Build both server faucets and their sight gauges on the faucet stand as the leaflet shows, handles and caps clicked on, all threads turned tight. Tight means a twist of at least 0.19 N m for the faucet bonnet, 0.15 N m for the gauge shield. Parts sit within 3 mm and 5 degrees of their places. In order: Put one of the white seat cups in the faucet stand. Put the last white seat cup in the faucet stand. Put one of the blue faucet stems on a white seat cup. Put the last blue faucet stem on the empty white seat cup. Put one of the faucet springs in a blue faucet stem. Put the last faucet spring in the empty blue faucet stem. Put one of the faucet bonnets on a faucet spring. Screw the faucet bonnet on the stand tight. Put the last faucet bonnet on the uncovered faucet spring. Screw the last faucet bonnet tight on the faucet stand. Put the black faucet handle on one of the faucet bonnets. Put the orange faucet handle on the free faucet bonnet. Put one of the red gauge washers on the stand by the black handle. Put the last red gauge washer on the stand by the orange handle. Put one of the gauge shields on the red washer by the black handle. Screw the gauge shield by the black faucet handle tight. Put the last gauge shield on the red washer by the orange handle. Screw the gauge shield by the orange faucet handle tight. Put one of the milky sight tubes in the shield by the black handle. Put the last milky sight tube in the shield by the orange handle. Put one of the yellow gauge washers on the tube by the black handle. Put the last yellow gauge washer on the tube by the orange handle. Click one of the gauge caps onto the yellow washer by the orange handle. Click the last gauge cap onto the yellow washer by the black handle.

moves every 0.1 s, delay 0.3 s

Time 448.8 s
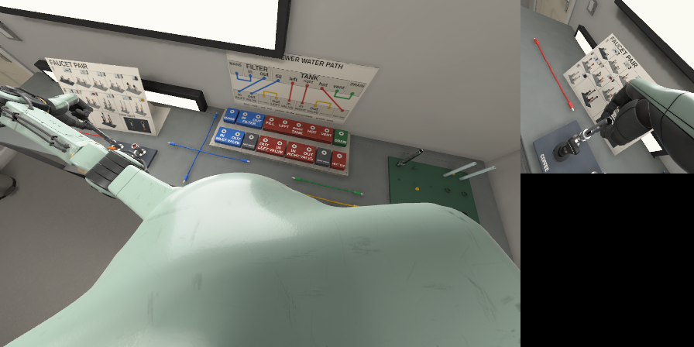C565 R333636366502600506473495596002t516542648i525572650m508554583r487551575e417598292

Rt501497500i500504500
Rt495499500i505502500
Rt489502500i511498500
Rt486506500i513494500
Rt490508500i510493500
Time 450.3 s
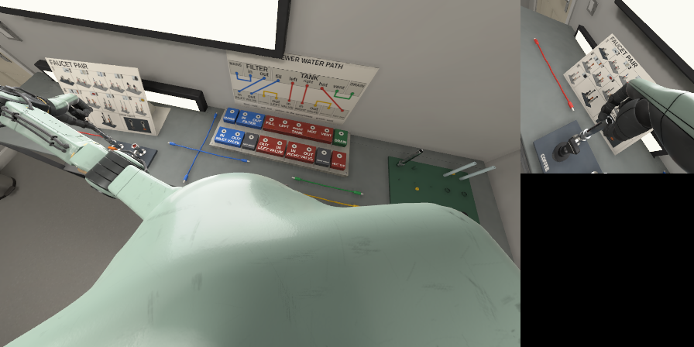C565 R333636365502600506473495596000t509545649i532567650m508554583r487551575e417598292

Rt510507498i495495498
Rt509508498
Rt505501499i498501500
Rt503498499i499503500
Rt502497499i500504500
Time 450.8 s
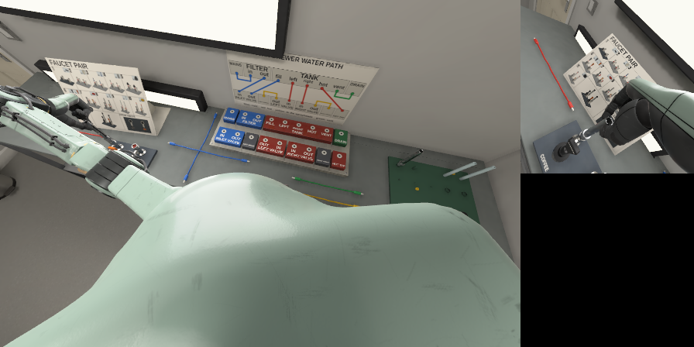C565 R333636366502600506473495596003t517541649i523573650m508554583r487551575e417598292

Rt497498500i503503500
Rt491500500i509500500
Rt486505500i512496500
Rt487508500i512493500
Rt494508500i506493500
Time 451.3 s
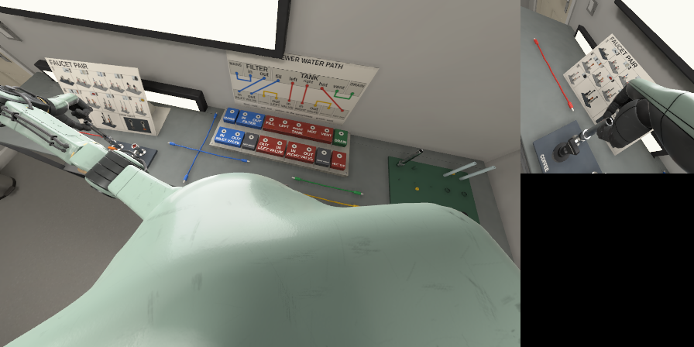C565 R333636366502600506473495596008t521538648i522577650m508554583r487551575e417597292

Rt501508500i500493499
Rt506508499i495492498
Rt507508499i495493498
Rt507505499i497497499
Rt507504499i497498499
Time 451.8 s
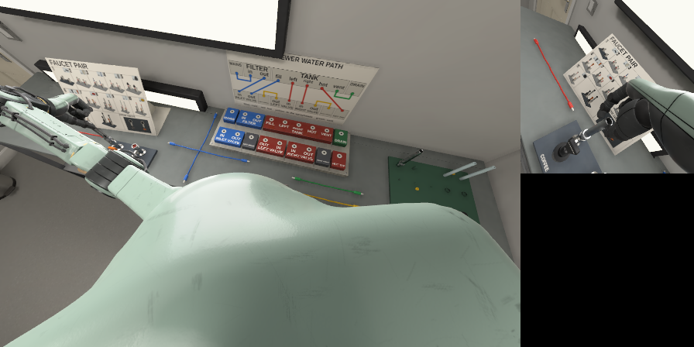C565 R333636366502600506474495596000t506546649i536569650m508554583r487551575e417598292

Rt509504499i497498499
Rt510504499i496498499
Rt511505499i495498499
Rt511505498i494497498
Rt510506498i494496498
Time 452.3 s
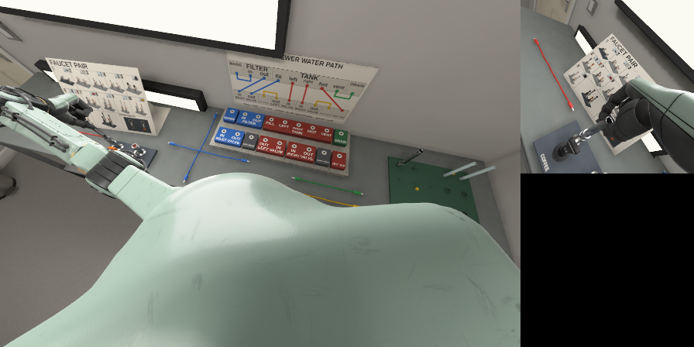C565 R333636365502600506473495596000t509545649i531568649m508554583r487551575e417598292

Rt509507498
hold
Rt504499499i499502500
Rt502497499i499505500
Rt500497500i501504500
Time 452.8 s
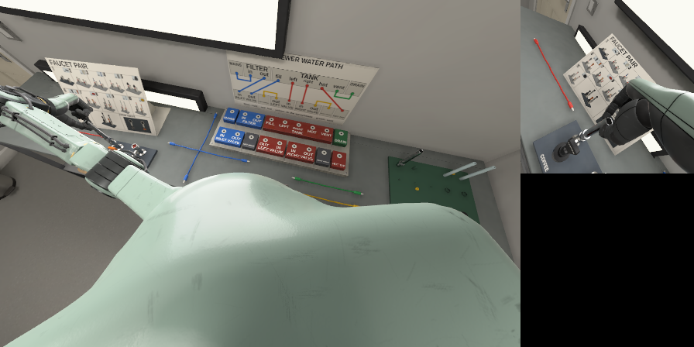C565 R333636366502600506473495596003t518541649i522573650m508554583r487551575e417598292

Rt494499500i506502500
Rt488503500i511497500
Rt486507500i513493500
Rt490508500i508492500
Rt498508499i502493499
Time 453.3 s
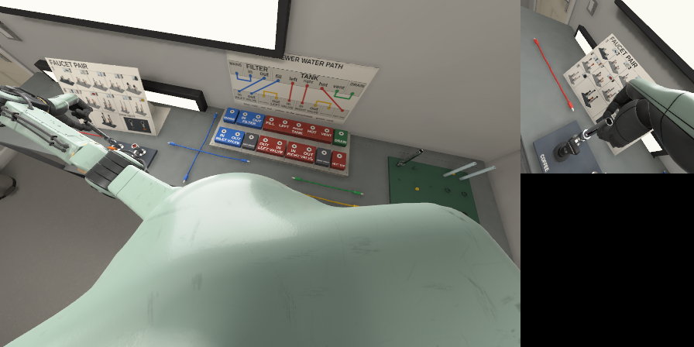C565 R333636366502600506473495596009t519538649i524578650m508554583r487551575e417597292

Rt504508499i497493498
Rt507508499i495493498
Rt507505500i496496500
Rt507505499i497497499
Rt508504499i497498499
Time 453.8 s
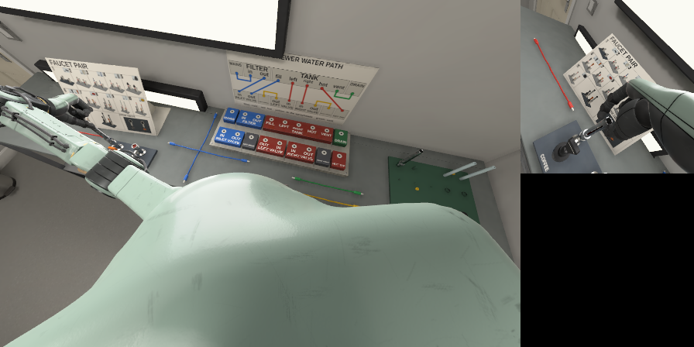C565 R333636366502600506474495596000t506547648i535567649m508554583r487551575e417598292

Rt509504499i496498498
Rt510504498i495498498
Rt511505498i495497498
Rt511506498i495496498
Rt510507498i495495498
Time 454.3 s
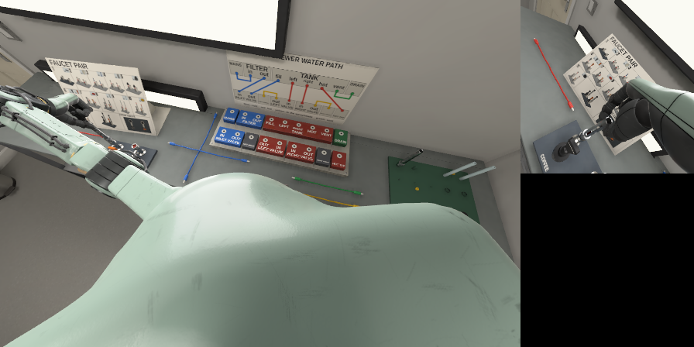C565 R333636366502600506473495596000t509545649i530569650m508554583r487551575e417598292

Rt509508498
Rt505500500i498501500
Rt502497499i499504500
Rt501497499i500504500
Rt496498500i504503500
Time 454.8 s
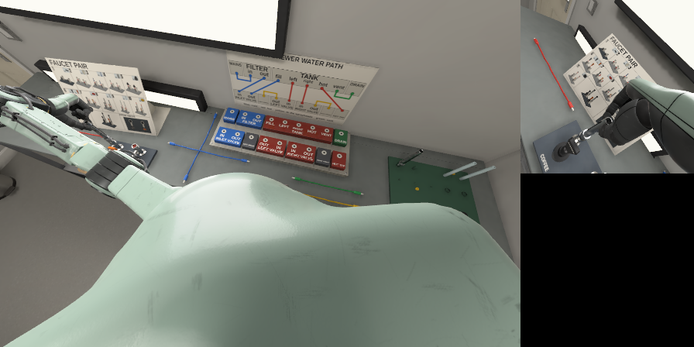C565 R333636366502600506473495596003t519541649i522573650m508554583r487551575e417598292

Rt490501500i510499500
Rt486506500i513495500
Rt488508500i511493500
Rt495508500i505493500
Rt503508499i499493499
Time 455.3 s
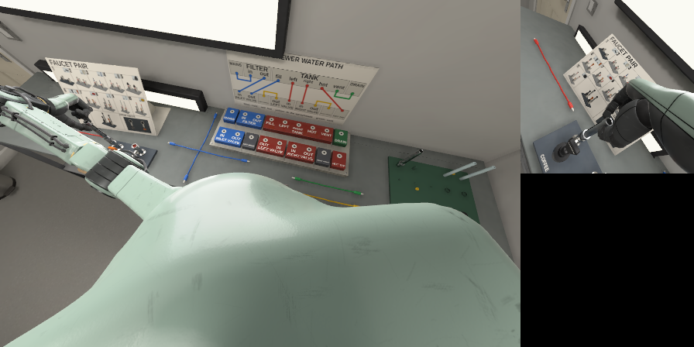C565 R333636366502600506473495596009t516538649i526577650m508554583r487551575e417597292

Rt507508499i495492498
Rt508506500
Ri497497499
Rt507505499i497498499
Rt508504499i496498499
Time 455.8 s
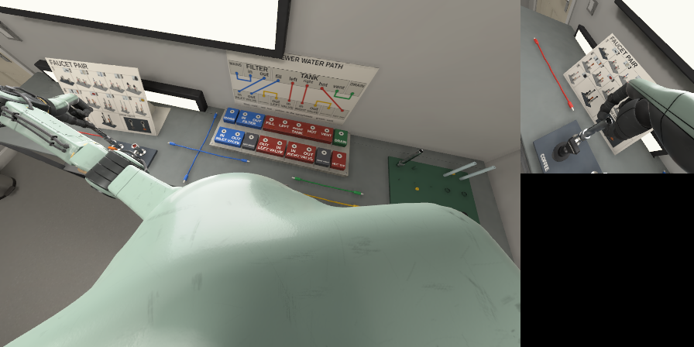C565 R333636366502600506474495596000t507547648i534567649m508554583r487551575e417598292

Rt510504498i495498499
Rt511504498i495498498
Rt511505498i494497498
Rt510507498i495495498
Rt509508498
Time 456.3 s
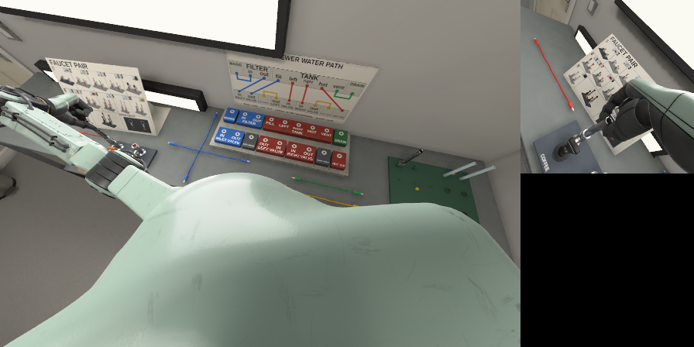C565 R333636366502600506473495596000t510544649i529570650m508554583r487551575e417598292

Rt505501500i497500500
Rt504498500i499503500
Rt503497499i499504499
Rt499498499i502503499
Rt492500499i507501500
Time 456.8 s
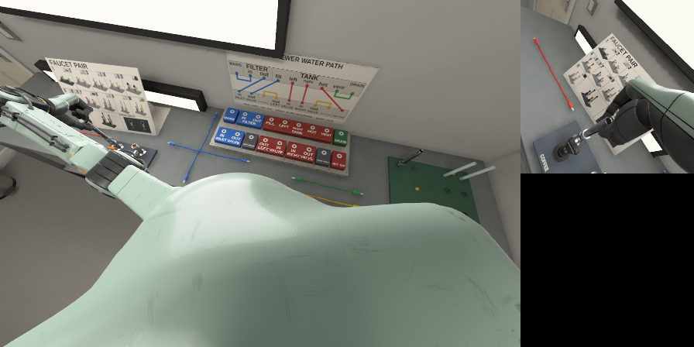C565 R333636366502600506473495596004t519541649i522574650m508554583r487551575e417598292

Rt487504500i512497501
Rt487507500i513493500
Rt492508500i508492500
Rt499508500i501493499
Rt505508500i496493499
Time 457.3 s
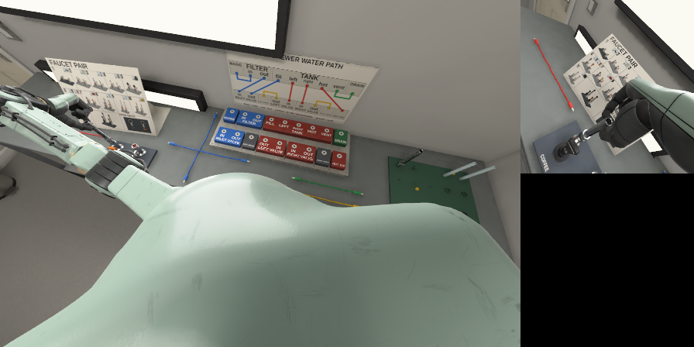C565 R333636366502600506473495596007t513539648i529577650m508554583r487551575e417597292

Rt507508499i495493498
Rt508505499i497496499
Ri497497499
Rt508504499i496498499
Rt509504499i495498499
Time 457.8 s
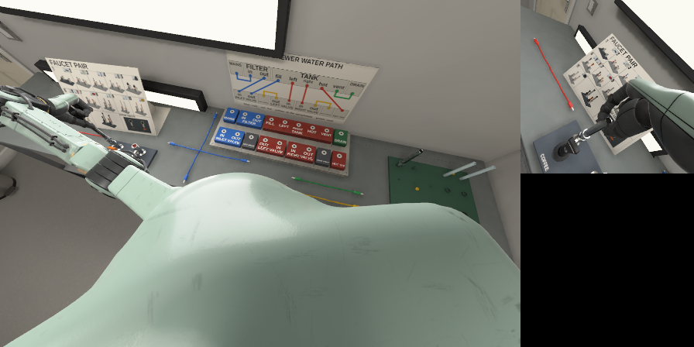C565 R333636366502600506474495596000t507547649i533567649m508554583r487551575e417598292

Rt510504498i495498498
Rt511505498i495497498
Rt511506498i495496498
Rt510507498i496495498
hold
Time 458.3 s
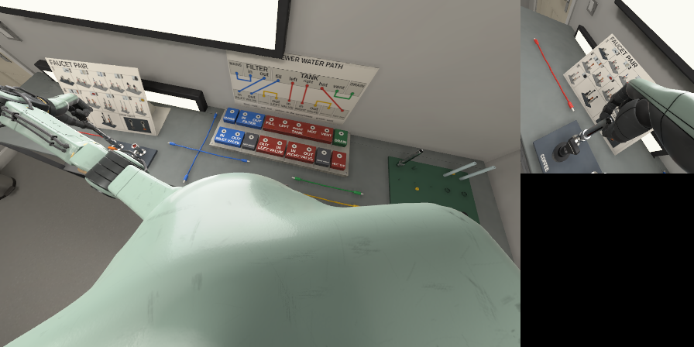C565 R333636366502600506473495596000t511543649i528570650m508554583r487551575e417598292

Rt504500500i498501500
Rt502497500i499504500
Ri500504500
Rt495498500i505502500
Rt489502500i511498500
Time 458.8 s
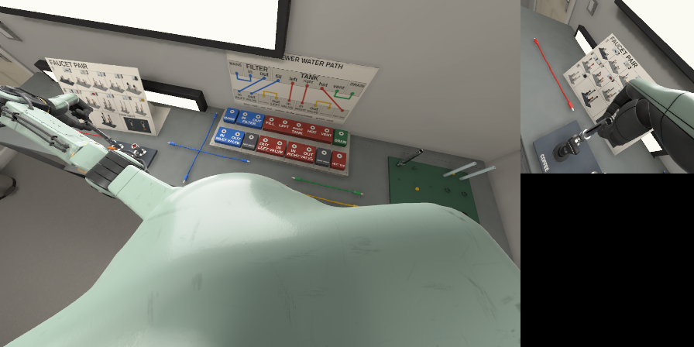C565 R333636366502600506473495596004t520541649i522574650m508554583r487551575e417598292

Rt486506500i513494500
Rt490508499i510493499
Rt496508499i503493499
Rt503508499i498493499
Rt506508499i495492499
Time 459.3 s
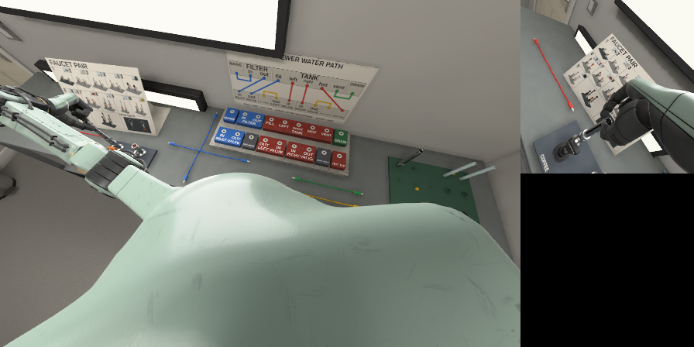C565 R333636366502600506473495596005t511540649i532575650m508554583r487551575e417597292

Rt507506500i496495500
Rt507505499i497497499
Rt508505499i497498498
Rt509504499i496498498
Rt510504498i495498498
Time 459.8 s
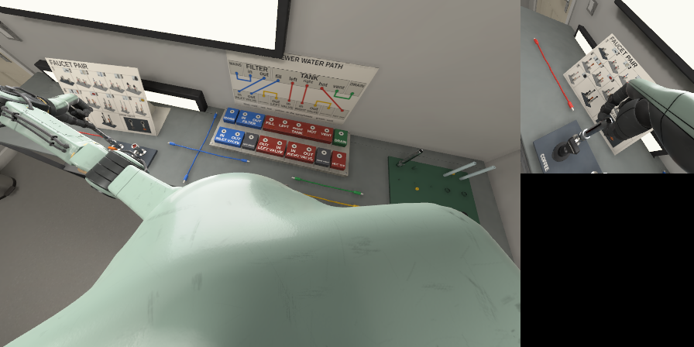C565 R333636366502600506473495596000t507546649i533567650m508554583r487551575e417598292

Rt511505498i495497498
Rt511506498i495496498
Rt510507498i495495498
Rt508508498
Rt504501500i497501500
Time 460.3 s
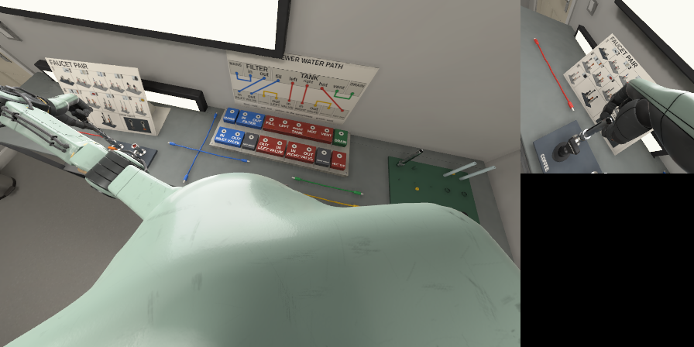C565 R333636366502600506473495596001t513543648i528571650m508554583r487551575e417598292

Rt502498499i498503500
Rt501496499i499504500
Rt498497500i503503500
Rt491500500i509500500
Rt487505500i513496500
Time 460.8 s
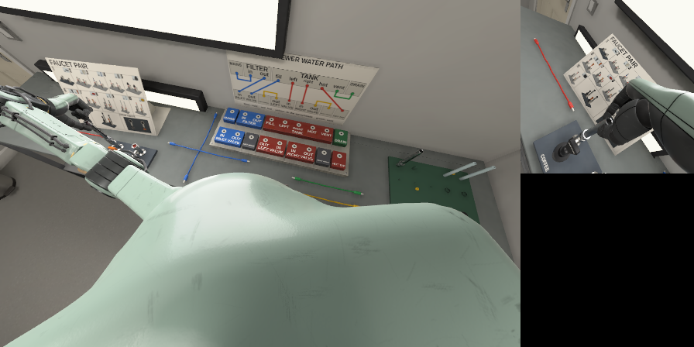C565 R333636366502600506473495596005t521540649i521575650m508554583r487551575e417597292

Rt487508500i512493500
Rt494508500i506493500
Rt501508499i500493499
Rt506508499i496492498
Rt507508499i495493498
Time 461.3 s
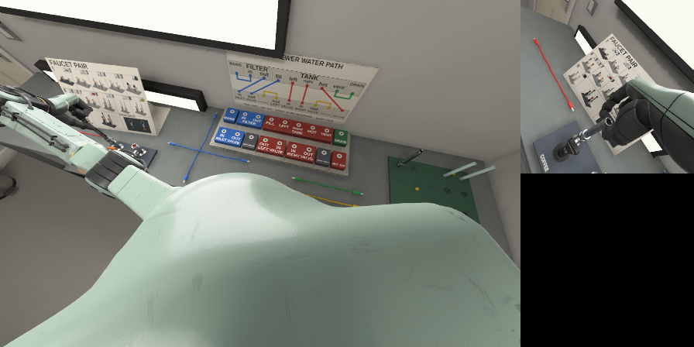C565 R333636366502600506473495596003t508542649i534573650m508554583r487551575e417597292

Rt507505499i496497499
hold
Rt508504499i496498499
Rt510504499i496498499
Rt511504498i495498498
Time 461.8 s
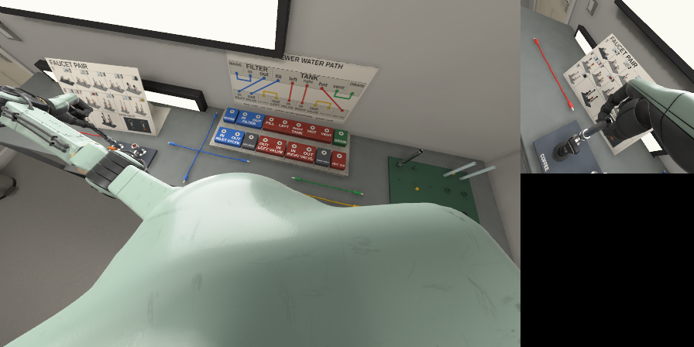C565 R333636365502600506473495596000t508547649i533567649m508554583r487551575e417598292

Rt511505498i495497498
Rt510506498i494496498
Rt509507498
Rt507508498
Rt503499500i498502500
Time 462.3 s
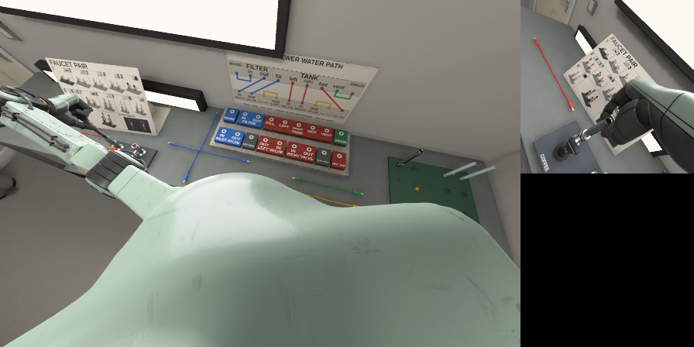C565 R333636366502600506473495596002t514542648i527572650m508554583r487551575e417598292

Rt501496500i499505500
Rt499496500i501504500
Rt493499500i506502500
Rt488503500i512497500
Rt486507500i513494500
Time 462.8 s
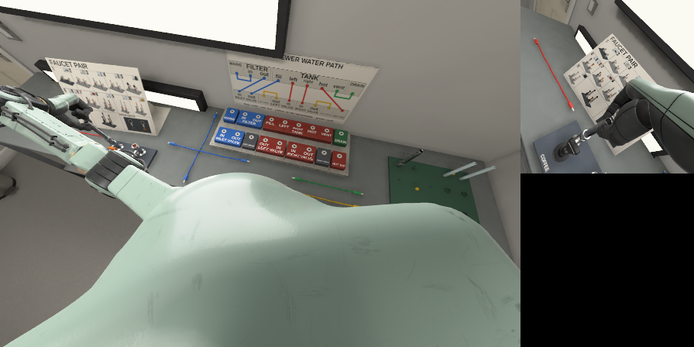C565 R333636366502600506473495596006t521540649i521575650m508554583r487551575e417597292

Rt491508499i509493499
Rt498508499i502493499
Rt504508499i496492499
Rt507508499i495492499
Rt507506500i496496500
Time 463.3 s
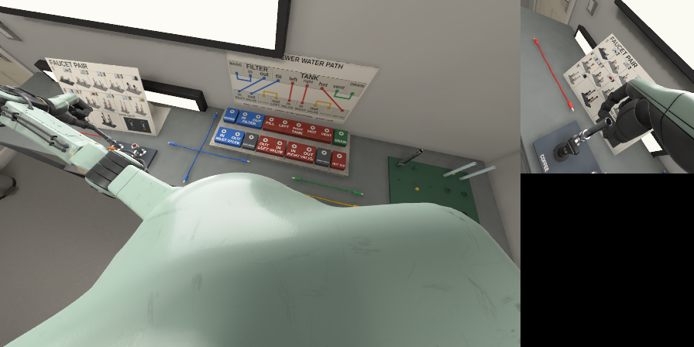C565 R333636366502600506473495596000t506543649i536572650m508554583r487551575e417597292

Ri498497499
Rt507505499
Ri498497498
Rt507505499
Rt508505499i497497499
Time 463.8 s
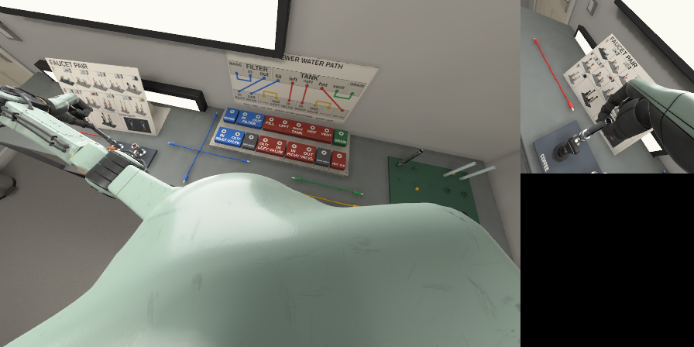C565 R333636366502600506473495596000t508546649i532567650m508554583r487551575e417598292

Rt508505499i497497499
hold
Ri498496498
Rt505506498
Rt502502499i501500499
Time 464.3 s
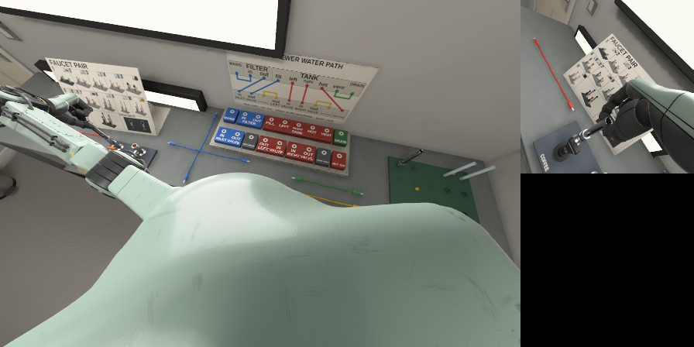C565 R333636366502600506473495596000t510545649i530569650m508554583r487551575e417598292

Rt499498500i502504500
Rt499497500i502505500
Rt502497500i499505500
Rt506496500i495504500
Rt509497500i493503500
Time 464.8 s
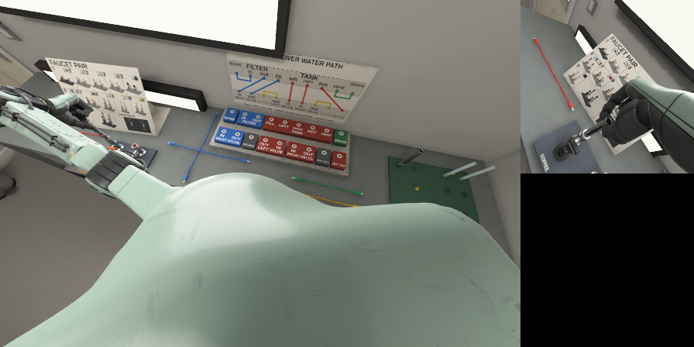C565 R333636366502600506473495596001t510543648i531571650m508554583r487551575e417598292

Rt501500500i499500500
Rt499500500i499500500m500499502r500500501
Rt502497500i496500501m500499505r500498504
Rm500499505r500498505
Rt504503500i496501500m500499504
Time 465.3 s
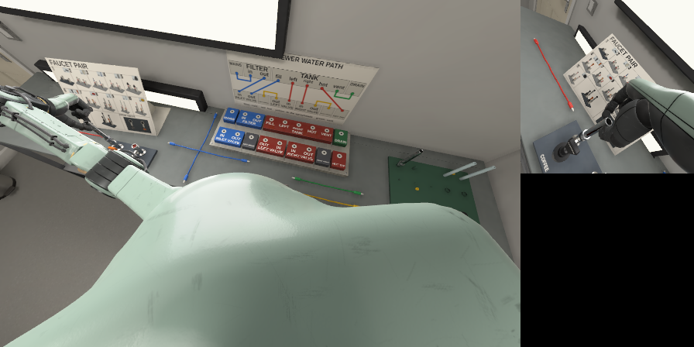C565 R333636366502600506474495596008t517538648i526577650m508554583r487551575e417597292

Ri498497499
Rt501505500i500494500
Rt500504500i500496500
Rt500501500i500500499
Rt500504499i500497499m500500499r500500499
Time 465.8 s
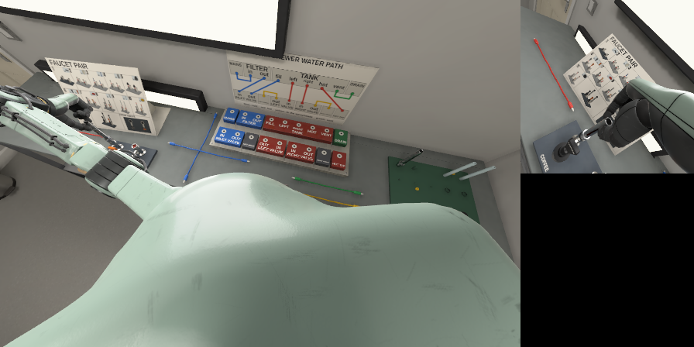C565 R333636366502600506474495596006t519539649i521577650m508552589r487548580e417597292

Rt501505498i501495498m500499496r500500496
Rt501506498
Ri501495499m500500496r500500496
Rm500500496r500500497
Rm500500496r500500497
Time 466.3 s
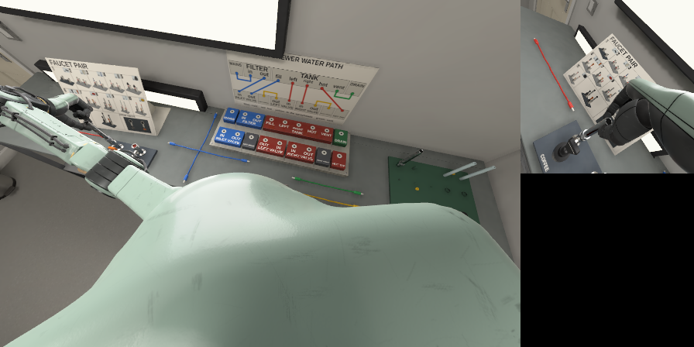C565 R333636366502600506473495596003t519541649i521574650m508552588r487549578e417598292

Rm500500496r500501497
hold
Rm500501498r500501498
hold
hold
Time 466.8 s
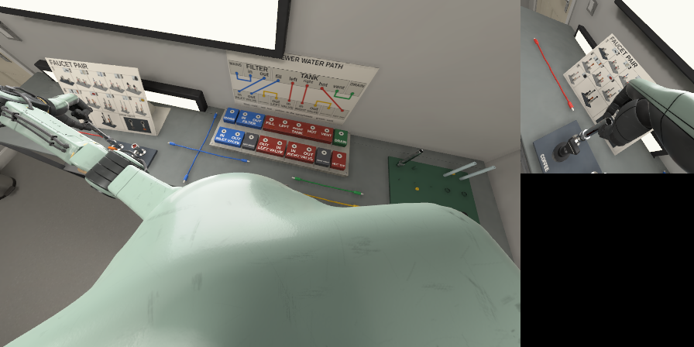C565 R333636366502600506474495596003t519541648i521574650m508552582r487549573e417598292

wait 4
Rm500500501r500500501
Rt500498500i500502500m500500502r500500502
Rt499495500i500505500m500500503r500499503
Rt495497500i504504500m500500504r500499503
Rt490500500i510500500r500500503
Rt487506500i513495500m500500503
Rt489508500i511493500r500500502
Rt495508500i504493500m500500502
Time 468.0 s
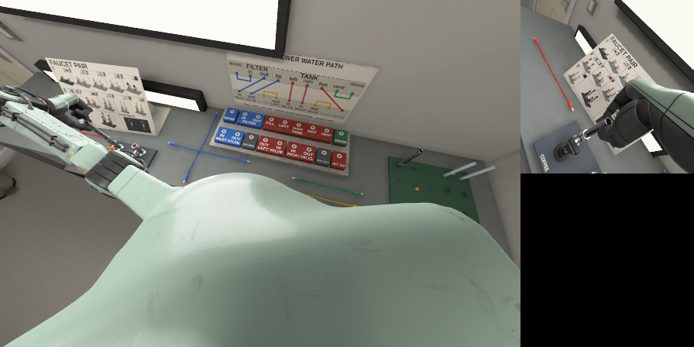C565 R333636366502600506474495596009t518538648i523578650m508553583r487549574e417598292

Rt502508499i498492499r500500502
Rt507508499i495492498
Rt508505500i496495499m500500501
Rt507503500
Ri497498499
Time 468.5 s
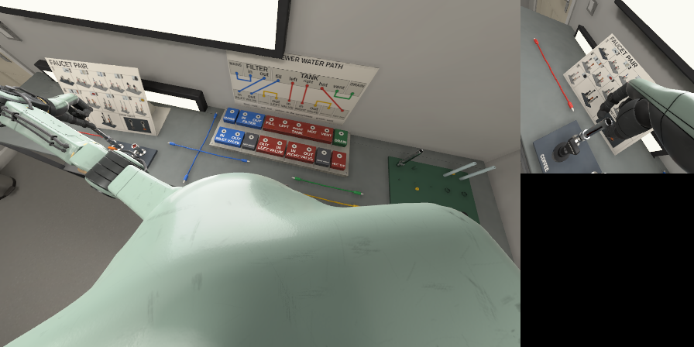C565 R333636366502600506473495596000t505547649i535569650m508553586r487549577e417597292

Rt508503499i496498499r500500501
Rt509502499i495499499
Rt511503498i495498498m500501501
Rt511504498i494497498
Rt511505498i495496498
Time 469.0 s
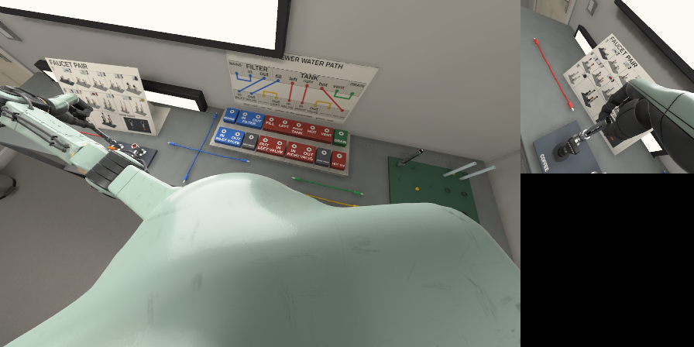C565 R333636366502600506473495596000t508546649i531569650m508553587r487549578e417598292

hold
Rt506500500i498501500
Rt503498500i498504500
Rt502496500i499505500
Rt498497500i501504500
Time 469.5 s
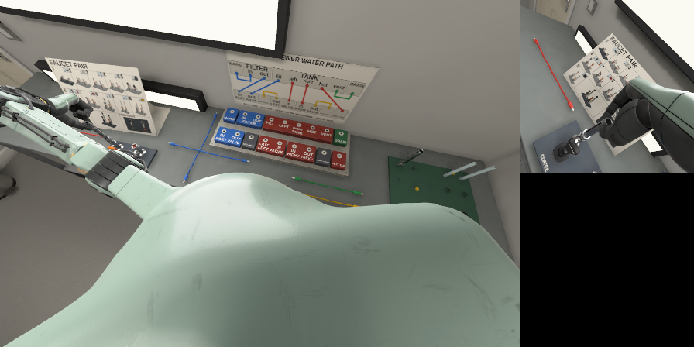C565 R333636366502600506473495596003t518541648i522573650m508554588r487549578e417598292

Rt492499500i508501500
Rt486504500i512496500
Rt486508500i513493500
Rt492508500i508492500
Rt499508499i501493499
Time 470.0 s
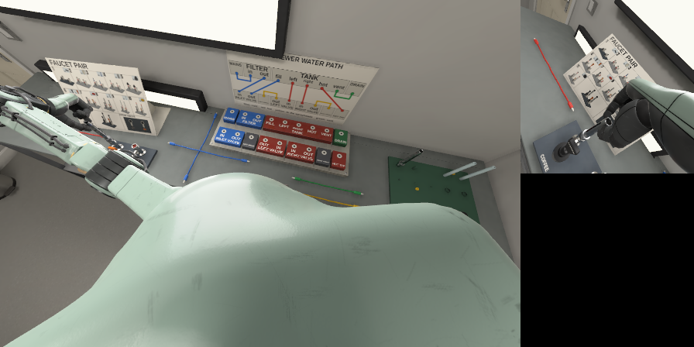C565 R333636366502600506473495596010t517537649i524578650m508554588r486549578e417597292

Rt505508499i496492498
Rt507507499i495493498
Rt507504500i497497500
Rt507503500i497498500
Rt508503499i497498499
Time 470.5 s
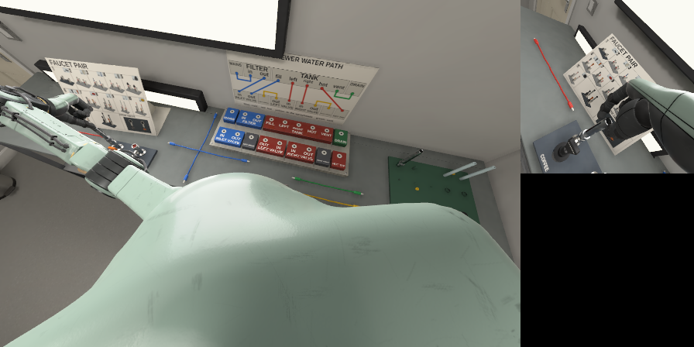C565 R333636366502600506474495596000t505547648i534567649m508554588r486549578e417598292

Rt509503499i496499499
Rt510503498i495498498
Rt510504498i494498498
Rt510505498i494497498
Rt510506499
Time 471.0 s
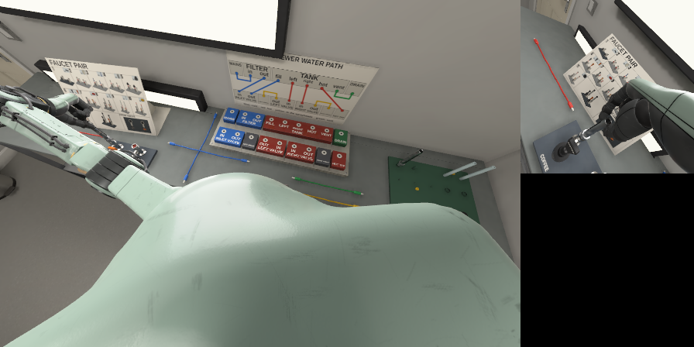C565 R333636366502600506473495596000t509545648i530569650m508554588r486549578e417598292

Ri498495499
Rt504499500i498502500
Rt503496500i499505500
Rt501496500
Rt495498500i505503500
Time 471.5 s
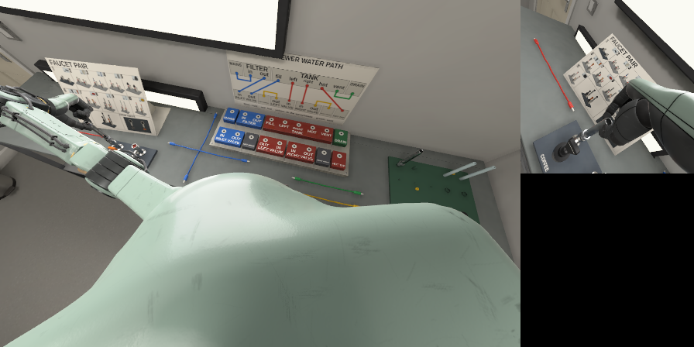C565 R333636366502600506473495596003t518541649i522574650m508554588r486549578e417598292

Rt488502500i511498500
Rt485506500i514494500
Rt489508500i510492500
Rt496508499i503493499
Rt503508499i497492499
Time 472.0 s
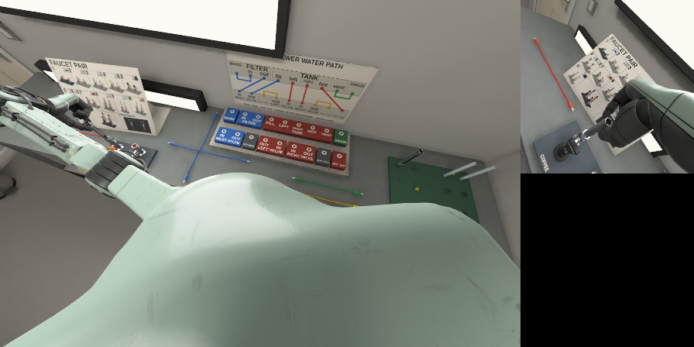C565 R333636366502600506473495596009t515538649i527578650m508554588r486549578e417597292

Rt506508499i495492499
Rt507505500i496495499
Rt507504500i498498499
Rt507503499i497498498
Rt508503499i496499499
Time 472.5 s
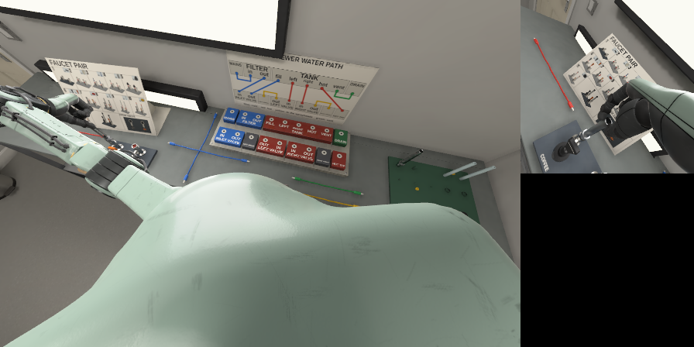C565 R333636366502600506474495596000t506547649i533567650m508554588r486549578e417598292

Rt510502499i495499499
Rt511503499i495498499
Rt511504498i494497498
Rt511505498i495496498
hold
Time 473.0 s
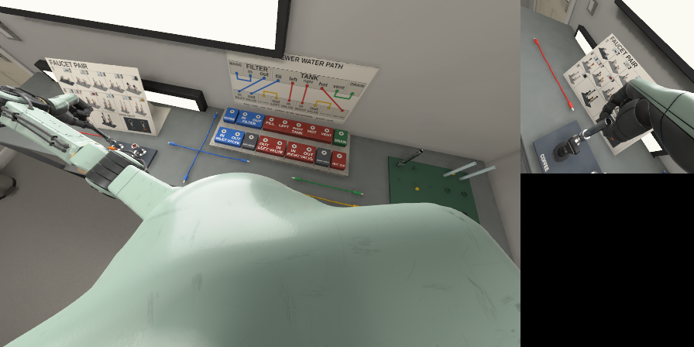C565 R333636366502600506473495596000t509544649i529570650m508554588r487549578e417598292

Rt505500500i498501500
Rt502497500i498504500
Rt501496500i499505500
Rt497497500i503503500
Rt491500500i509500500
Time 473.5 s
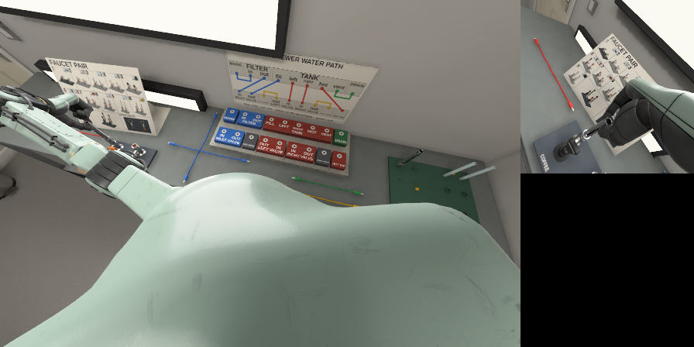C565 R333636366502600506473495596004t520541649i521574650m508554588r487549578e417598292

Rt486505500i513496500
Rt486508500i512493500
Rt493508500i506493500
Rt501508499i500492499
Rt506508499i496492499
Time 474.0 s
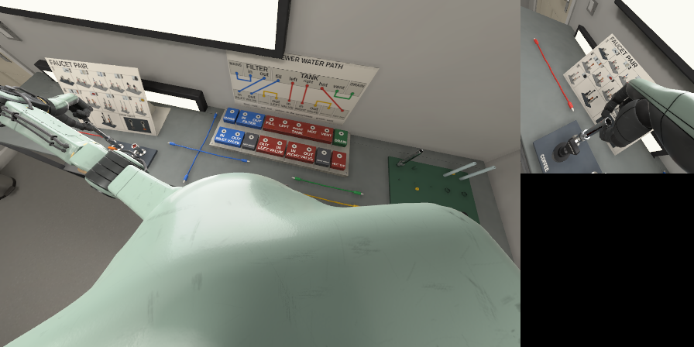C565 R333636366502600506473495596007t512539649i530577650m508554588r486549578e417597292

Rt507507499i496493499
Rt506504500i497497499
hold
Rt506503500i498498499
Ri498498499
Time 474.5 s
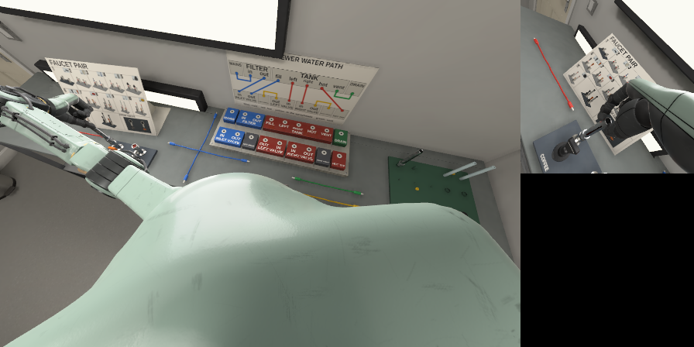C565 R333636366502600506474495596000t506548649i533567650m508554588r486549578e417598292

Rt507503499
Ri497498499
Rt507504499
Rt507504499
hold
